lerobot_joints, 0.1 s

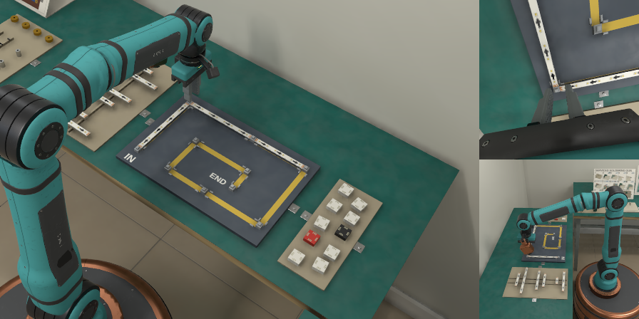R joints 8 0 109 -1 71 -84, 632 -85 67, -1 -1 -100, -97 24 0, 23. Camera -392 -541 1179, 60 18 -78, 36 -93 7
{"j1.pos": 8.2, "j2.pos": -0.3, "j3.pos": 109.3, "j4.pos": -0.5, "j5.pos": 71.1, "j6.pos": -84.2, "grip.pos": 21}

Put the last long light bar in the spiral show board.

{"j1.pos": 1.5, "j2.pos": 0.6, "j3.pos": 108.5, "j4.pos": 0.0, "j5.pos": 70.9, "j6.pos": -77.7, "grip.pos": 21}
